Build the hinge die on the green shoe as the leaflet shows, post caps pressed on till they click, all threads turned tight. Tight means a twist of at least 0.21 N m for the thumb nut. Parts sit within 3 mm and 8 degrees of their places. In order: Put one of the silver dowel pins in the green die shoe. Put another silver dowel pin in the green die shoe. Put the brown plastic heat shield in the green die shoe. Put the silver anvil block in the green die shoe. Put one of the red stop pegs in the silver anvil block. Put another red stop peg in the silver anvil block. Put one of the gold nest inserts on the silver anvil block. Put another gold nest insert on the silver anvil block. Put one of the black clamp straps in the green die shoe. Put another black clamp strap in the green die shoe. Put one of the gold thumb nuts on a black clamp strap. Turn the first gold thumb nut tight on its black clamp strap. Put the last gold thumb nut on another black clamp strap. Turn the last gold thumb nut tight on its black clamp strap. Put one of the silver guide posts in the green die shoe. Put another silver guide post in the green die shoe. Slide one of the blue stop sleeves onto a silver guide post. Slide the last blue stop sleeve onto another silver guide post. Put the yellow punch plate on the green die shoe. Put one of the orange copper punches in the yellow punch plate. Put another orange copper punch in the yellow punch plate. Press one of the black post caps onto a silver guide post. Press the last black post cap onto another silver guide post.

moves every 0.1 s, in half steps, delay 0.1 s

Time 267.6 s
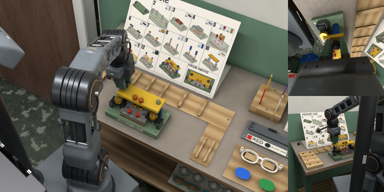C552 R485765468512599492550501587022e460682395

R500504500500500500508
hold
hold
R500496500
R500482500
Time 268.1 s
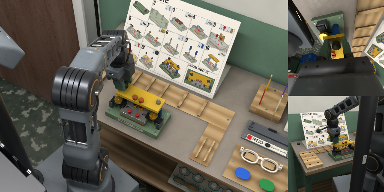C552 R485765468512599492550501587032e460682396

R496466502500498500500
R476460519500494500500
R455462538500490500500
R451462558498484499500
R455462572498480496506
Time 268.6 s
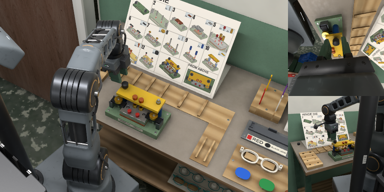C552 R480757472512599493546501589030e460682396

R462476586496478489500
R468490591493480484500
R473506595494480479500
R479518594495480478500
R484526594495482478500
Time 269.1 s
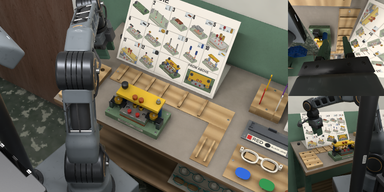C552 R469752495526596492528501596036e458686416

R490532593495482478500
R497538594498480480500
R503542593498478483500
R512544591500476487500
R518546591502474488500
